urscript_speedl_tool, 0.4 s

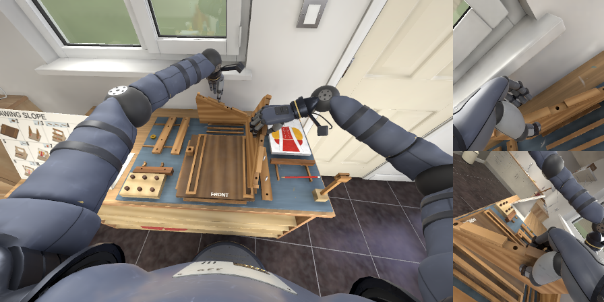R 119 402 391, -33 93 13, -94 -33 -6, 13, tips 16 33 124, 21 61 125, 4 61 124, -12 60 122, -27 61 109. L -32 412 659, 0 100 0, -5 0 -100, 46, tips 15 -16 124, 21 -77 125, 4 -77 125, -12 -77 122, -28 -80 109. Base. Head 6 52. Camera 1378, 0 79 61, 100 0 0

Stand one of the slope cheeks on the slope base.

speedl(in_tool([0.006, -0.009, 0.033, 0.00, 0.02, 0.03]), a=5) # right
rq_move(255) # right
set_thumb([0.000, 0.000, 0.000]) # right
set_index([0.000, 0.000, 0.000]) # right
set_middle([0.000, 0.000, 0.000]) # right
set_ring([0.000, 0.000, 0.000]) # right
set_little([0.000, 0.000, 0.000]) # right
speedl(in_tool([0.000, 0.000, 0.000, 0.00, 0.00, 0.00]), a=5) # left
rq_move(131) # left
set_thumb([0.000, 0.000, 0.000]) # left
set_index([0.000, 0.000, 0.000]) # left
set_middle([0.000, 0.000, 0.000]) # left
set_ring([0.000, 0.000, 0.000]) # left
set_little([0.000, 0.000, 0.000]) # left
set_base([0.000, 0.000, 0.000])
set_head([0.00, 0.00])
